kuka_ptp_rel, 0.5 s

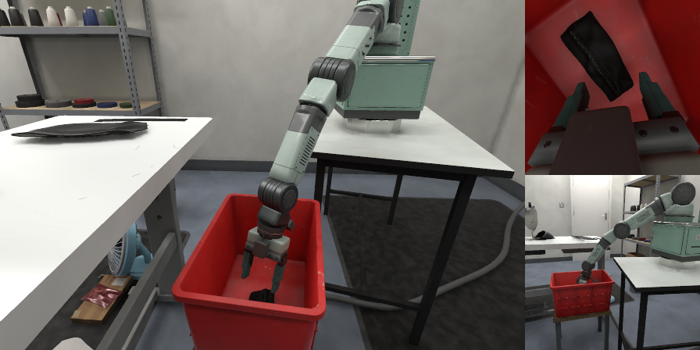R joints 33 116 -7 29 15 18 -17, 487 -372 428, 25 -17 -95, -43 -90 5, 74. Camera 1005 -338 944, -91 -5 -40, -6 100 0

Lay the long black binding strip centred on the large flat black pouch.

PTP_REL {A1 0.17, A2 -6.15, A3 2.07, A4 10.35, A5 -0.11, A6 -4.24, A7 -2.20}
